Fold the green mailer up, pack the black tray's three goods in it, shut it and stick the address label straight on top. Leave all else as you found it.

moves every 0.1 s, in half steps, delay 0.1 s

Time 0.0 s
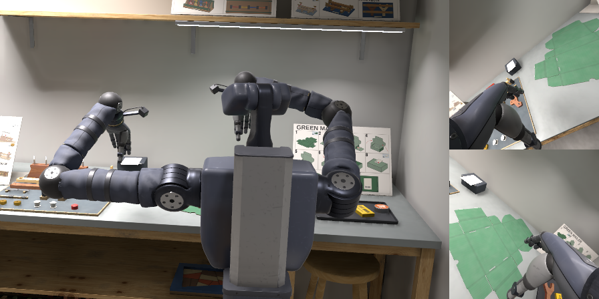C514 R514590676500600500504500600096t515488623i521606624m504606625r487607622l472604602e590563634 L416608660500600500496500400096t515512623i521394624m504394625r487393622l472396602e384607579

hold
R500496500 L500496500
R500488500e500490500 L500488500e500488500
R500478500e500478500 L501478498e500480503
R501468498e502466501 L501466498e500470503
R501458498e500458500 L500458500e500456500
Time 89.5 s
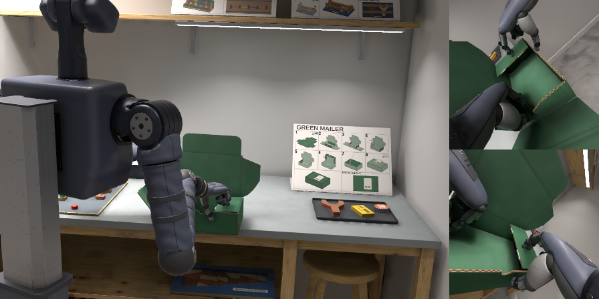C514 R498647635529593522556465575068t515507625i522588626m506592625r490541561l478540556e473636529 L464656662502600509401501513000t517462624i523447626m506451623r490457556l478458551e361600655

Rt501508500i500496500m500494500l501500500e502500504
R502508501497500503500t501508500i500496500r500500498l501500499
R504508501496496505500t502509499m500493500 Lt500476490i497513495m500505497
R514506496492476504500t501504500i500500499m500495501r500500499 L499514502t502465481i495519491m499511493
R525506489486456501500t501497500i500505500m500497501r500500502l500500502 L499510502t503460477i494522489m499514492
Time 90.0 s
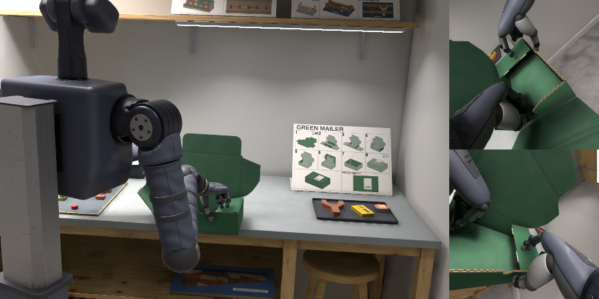C514 R497647635527595518556470577060t514511625i524581626m506592625r490541561l479540555e474636531 L464656662502600509401501513000t517462624i524447626m506451623r490457556l478458551e361600655

R530506486483446502500t500487500i500513500m500504501r500498503l500500503 L500506500499500502500t503460476
R533504486485444503500t500493499i500505500m500499500r500498503 L503504500t503460476m498514491
R532502490485444503500t500490499i500508499m500506500r500500502l500500502 L502502501
R529504493486442501500t500494500i500504500m500506500r500500502
R529504496489442501500i500505500m500508500
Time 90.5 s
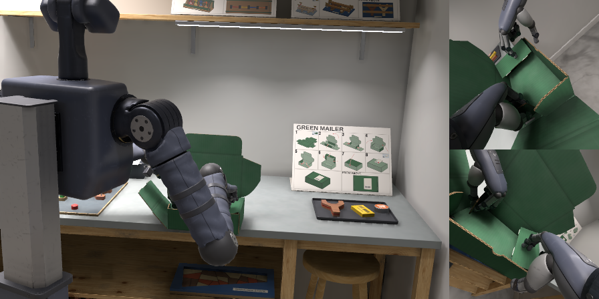C514 R503647632519597516515481597072t515504624i524590625m507590625r490539564l478540558e499626523 L464656662502600509401500513000t517461624i525448626m506451624r490457556l478458551e361600656

R530504499489442501500r500501502l500499501
R529504503490442499500t500499500i500501500m500504501r500501501
R529504506490442499500t500503500i500497500m500497501
R525504511489444501500t501509501i500495501m499494501r500500499l501500500
R524504515489444501500t501522501i499489501m499487500r500500497l501500497
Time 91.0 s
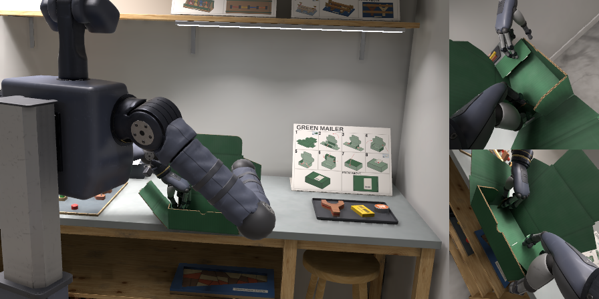C514 R509648632511598515462490592083t515499625i524595625m507599625r490540566l478539559e519609525 L464656662502600509401500513000t517461624i525448626m506451624r490457556l478458551e361600656

R520506519489444501500t502534497i499483500m500481498
R518506523487446500500t502535494i499482499m500479497r500500497
R512504523489452501500t503534491i499485498m500480497r500500497l501501498
R505504522492460501500t502516496i500496499m499492499r500500498l501500498
R500504518493468499500t500498501i500505501m500503501r500500501l500499500
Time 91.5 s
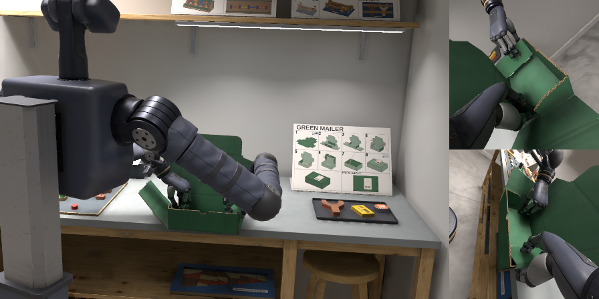C514 R514649636505600509423498564034t515527624i522573625m507580624r490540562l479539556e523604541 L464656662501600509401500513000t517461624i525448626m506451623r490457556l478458551e361600656

R496506517494474498500t499495502i501503501m500504501l500499501
R497508516494478498500t499494502i500503501m500505501
R501510514494482498500t499499500i500499500m500500501
R501510511494482498500t500499500i500501500m500501500
R501510511496482499500t500503500i500497500m500496500
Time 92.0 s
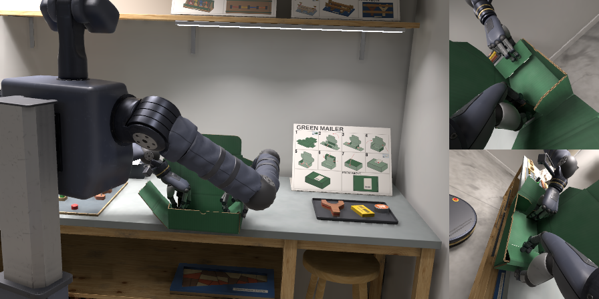C514 R514650640504600504410502543042t515523625i523576626m506583625r490540563l479539556e522603554 L463656662502600509401500513000t517461624i525448626m506451623r490457556l478458551e361600656

R501508511496482499500m500495500
R501508511496482499500t501502499i501498499m500497500r500500503l500500503
R500510513494482498500m500496500
R498510512494484498500t500501499m500492500
R502508507497488497500t500508498i499496500m500498500
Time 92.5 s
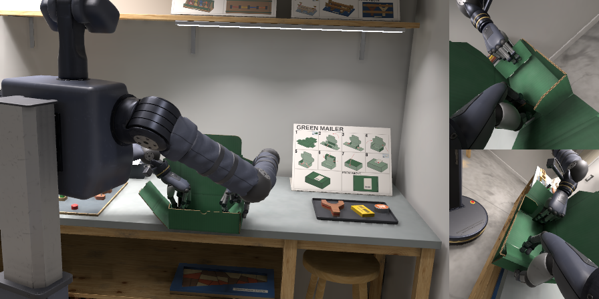C514 R514652643504600500404504526039t515522625i524575625m506578625r490540565l479539559e519601564 L464656662502600509401500513000t517461624i525448626m506451623r490457556l478458551e361600656

R505506504497494497500t501525493i498489498m500493498r500501498l500501498
R506506502498498496500t503539485i498482496m499488496r500500497l501500497
R504506501t504542481i498480494m499484494l501500497
R502506501500500497500t504541481i499484495m499487496r500500497l501501498
R499508502500500497500t504541481i499489497m500492498r499501498l500500498
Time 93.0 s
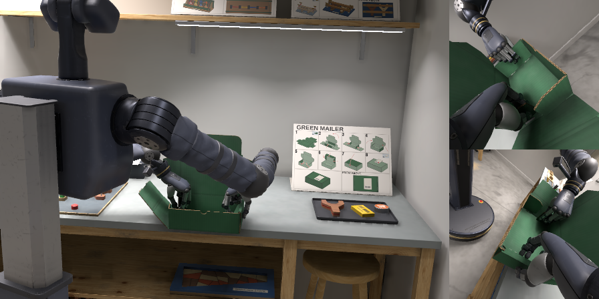C514 R515653643508600498402508520019t516530623i522562623m506564621r490542563l479539557e518599568 L464656662501600509401500513000t517461624i525448626m506451623r490457556l478458551e361600656

R499508502498502499500t504540480i499493498m500497500r499501498l500500498
Ri499495499r500501498l500500498
R496508502t503536481i499494498m500497499r500500499l500501498
Rt503534482r500499499l500501498
Rt502533482i499492497m500495498r500499499l500501498
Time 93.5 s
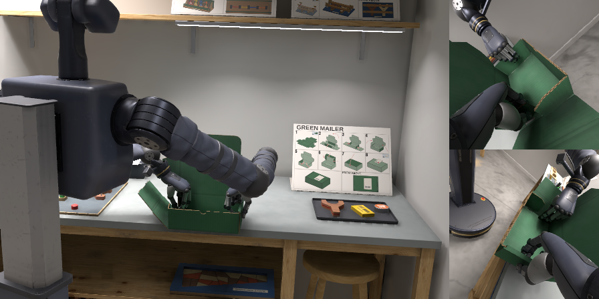C514 R516654643511599498403511520009t516536622i522559623m506561621r490546559l479540554e519599568 L464656662501600509401500513000t517461624i525448626m506451623r490457556l478458551e361600656

hold
Rr500499499l500501499
Rl500501499
Ri500492497
Rt502533483r500499499
Lt503460477i493523488m499513492
hold
Rt501533483i499493498r500499499
R496506502
hold
R496506502499500504500t501532483i499492497m500494497r500499499
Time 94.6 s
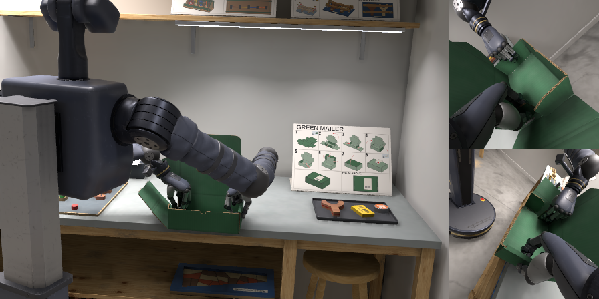C514 R516654643511599498403511520009t516536622i523559623m506561621r489545557l478541551e519599568 L464656662501600509401500513000t517461624i524448626m506451623r490457556l478458551e361600656

R496506502501500508500
R496506502503502513500
R499506502503502515500i499493497
R499504502502502517500
R499506502502502517500
